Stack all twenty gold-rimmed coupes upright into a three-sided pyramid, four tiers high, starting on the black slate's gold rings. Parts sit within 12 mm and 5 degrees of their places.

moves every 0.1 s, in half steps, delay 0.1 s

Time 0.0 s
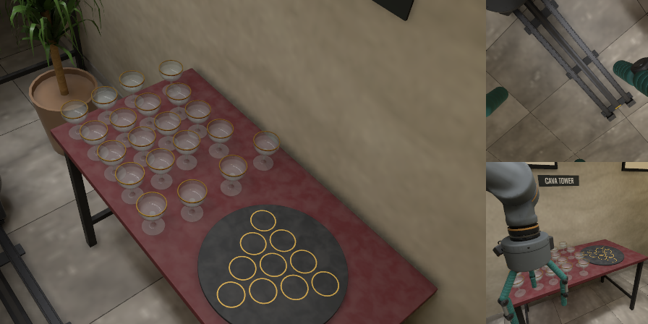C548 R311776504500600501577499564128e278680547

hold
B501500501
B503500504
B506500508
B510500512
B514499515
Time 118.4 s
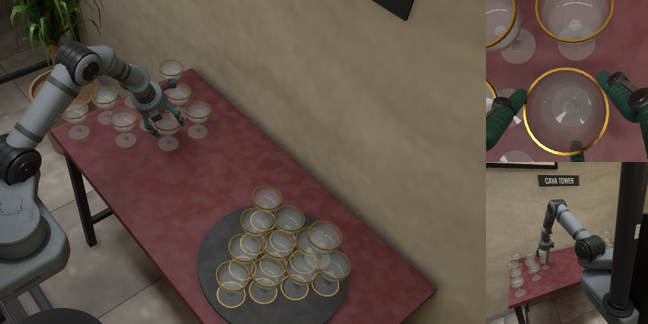C548 R460826581527591532595479478090e413721522

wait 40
R500492500
R500470500
R508444492
R525430467
R542434444
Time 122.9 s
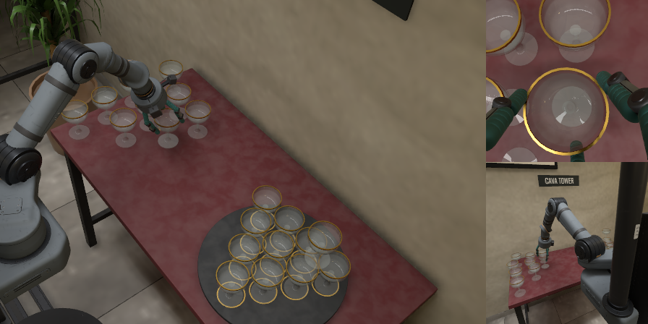C548 R461818579528591532595479478090e412714518

R555448426
R561462416
R563470412
R565474410498502500500
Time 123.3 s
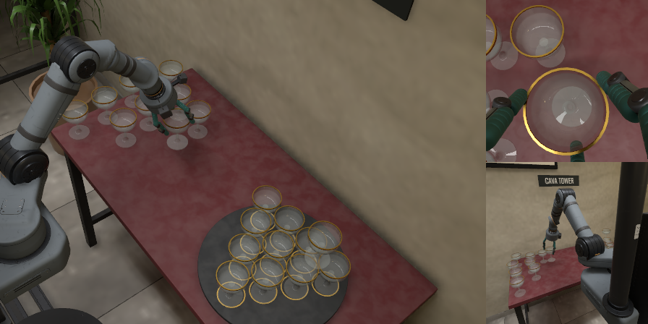C548 R471809565528590533595479478090e416707509

R565476410
R565476412
R565476410
R565476410
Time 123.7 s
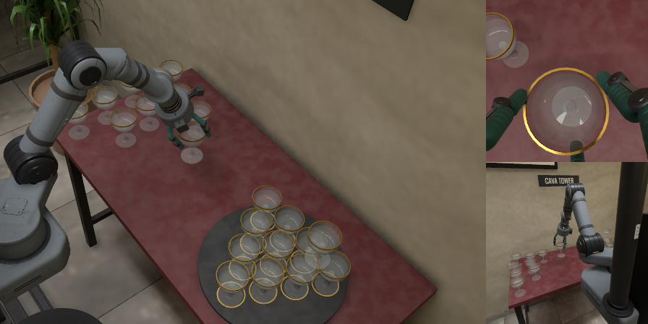C548 R486803544528591532595479477090e425701495

R563476410
R565476410
R565476410
R565476412
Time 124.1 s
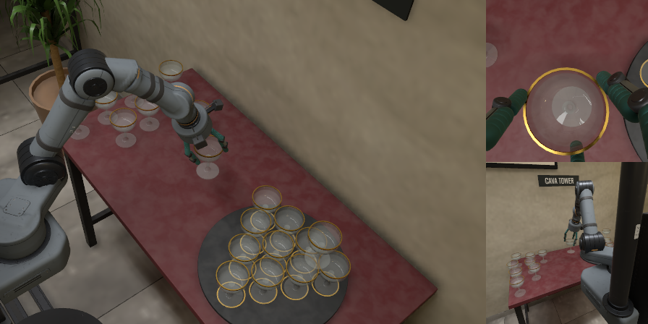C548 R500797524528591532595479477090e433699484

R563476412500502500500
R563476412
R563476412
R565476412
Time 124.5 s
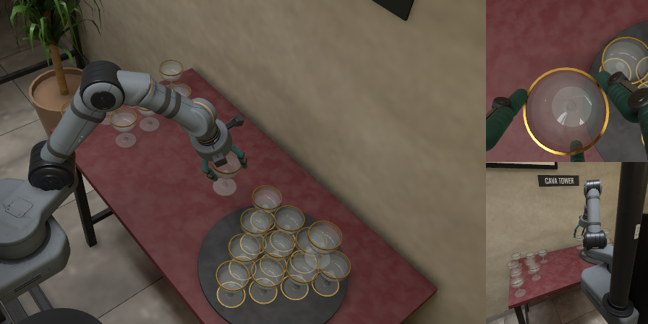C548 R511793507528591532595479477090e439699476

R565476412
R567478411
R573482417
R581486427
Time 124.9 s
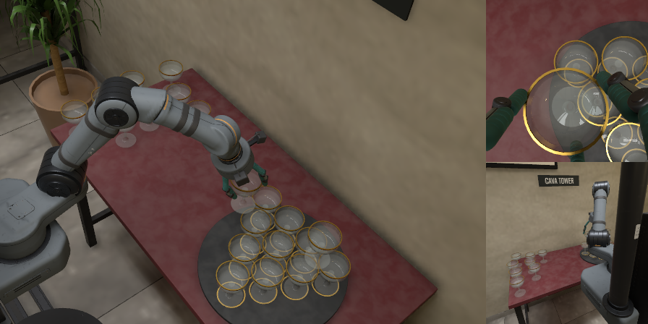C548 R525788488527591532595479477090e450701465

R592494439
R596502454
R593508473
R580512487
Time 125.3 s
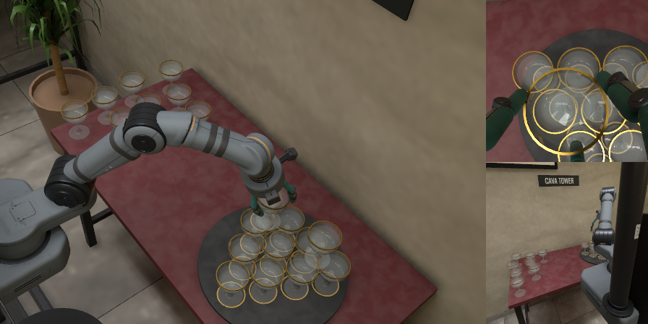C548 R546787473526591532595480477090e471713453

R560510498
R540506501
R518500503500502498500
hold
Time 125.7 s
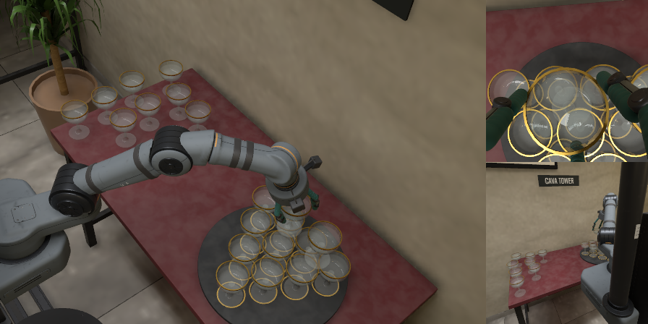C548 R558789471527591532595480477090e479720451

hold
hold
hold
hold
R500500500
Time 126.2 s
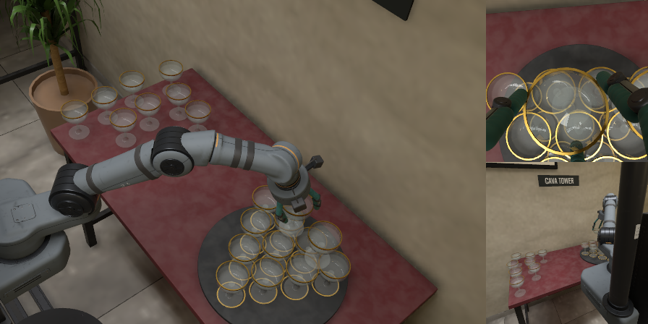C548 R558789472528591531595479476090e478720451

hold
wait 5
R506510492502500502500
R509520486502500504500
R509524486502500504500
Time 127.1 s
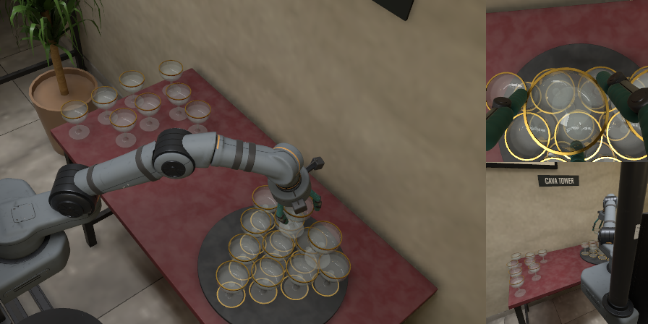C548 R559791470526591532595481476090e481722449

R508520494502500502500
R502514498
R500508500500500500500
hold
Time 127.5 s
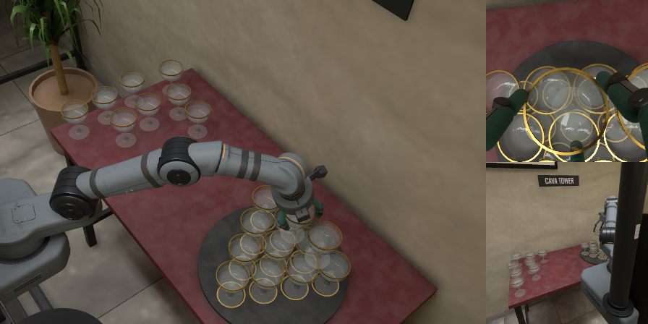C548 R559794469526591533595482476090e482725448

R500506500
hold
hold
hold
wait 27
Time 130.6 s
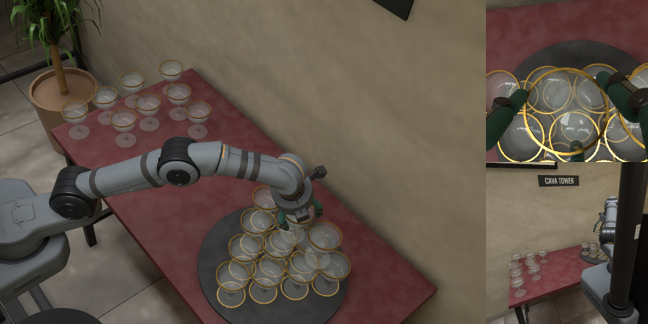C548 R559794469525591533595482476090e482725448

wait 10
R502504500498500500510
R502504500498500500509
hold
hold
R496490496
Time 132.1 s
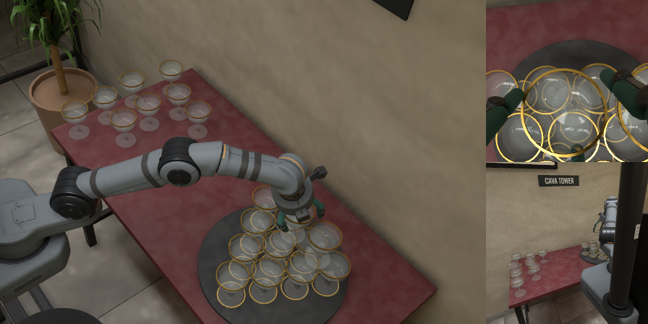C548 R560795469525591532595482476099e482725449

R492470488
R482452489
R464438501
R449444530
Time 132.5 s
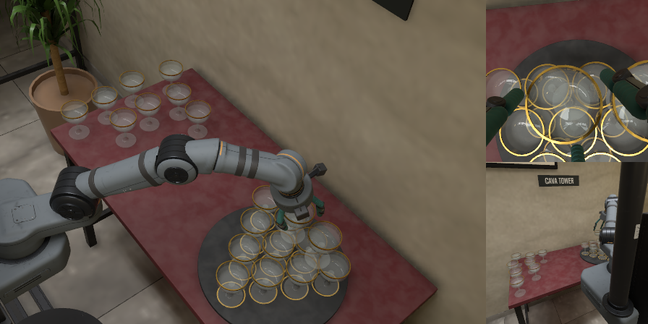C548 R558789468526591532595482476099e480721448

R438472562
R437502586
R441520596e449480570
R443524594
